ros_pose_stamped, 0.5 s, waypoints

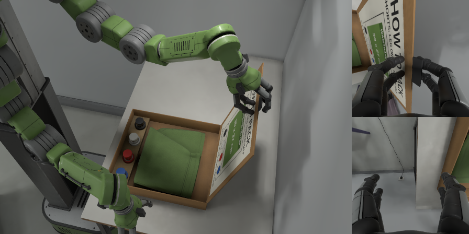R 460 -350 180, 17 0 -99, 1 100 0, 126, tips 18 -74 146, 18 74 147, -18 74 147, -18 -74 147. L 754 -5 447, 53 -1 -85, 85 -1 53, 23, tips 19 18 146, 18 -21 147, -18 -20 147, -18 20 146. Base. Camera 657 -662 1220, -14 58 -80, 97 23 0
right_pose: {position: {x: 0.4596, y: -0.3502, z: 0.1804}, orientation: {x: 0.007, y: 0.996, z: 0.000, w: 0.086}}
right_gripper: {position: 0.1261}
right_thumb: {thumb_x: 0.0183, thumb_y: -0.0739, thumb_z: 0.1464}
right_index: {index_x: 0.0184, index_y: 0.0743, index_z: 0.1469}
right_middle: {middle_x: -0.0184, middle_y: 0.0737, middle_z: 0.1468}
right_ring: {ring_x: -0.0184, ring_y: -0.0743, ring_z: 0.1469}
left_pose: {position: {x: 0.7545, y: -0.0052, z: 0.4466}, orientation: {x: 0.684, y: 0.676, z: 0.194, w: 0.196}}
left_gripper: {position: 0.0231}
left_thumb: {thumb_x: 0.0187, thumb_y: 0.0183, thumb_z: 0.1465}
left_index: {index_x: 0.0184, index_y: -0.0208, index_z: 0.1469}
left_middle: {middle_x: -0.0184, middle_y: -0.0202, middle_z: 0.1467}
left_ring: {ring_x: -0.0184, ring_y: 0.0198, ring_z: 0.1464}
base: {forward: 0.0000, left: 0.0000, turn_left: 0.000}

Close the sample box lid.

right_pose: {position: {x: 0.4599, y: -0.3503, z: 0.1802}, orientation: {x: 0.007, y: 0.996, z: 0.000, w: 0.086}}
right_index: {index_x: 0.0184, index_y: 0.0733, index_z: 0.1470}
right_middle: {middle_x: -0.0184, middle_y: 0.0737, middle_z: 0.1472}
right_ring: {ring_x: -0.0184, ring_y: -0.0733, ring_z: 0.1470}
left_pose: {position: {x: 0.7551, y: -0.0051, z: 0.4465}, orientation: {x: 0.684, y: 0.675, z: 0.194, w: 0.196}}
left_gripper: {position: 0.0040}
left_thumb: {thumb_x: 0.0187, thumb_y: 0.0133, thumb_z: 0.1444}
left_index: {index_x: 0.0184, index_y: -0.0104, index_z: 0.1428}
left_middle: {middle_x: -0.0184, middle_y: -0.0105, middle_z: 0.1433}
left_ring: {ring_x: -0.0184, ring_y: 0.0113, ring_z: 0.1436}
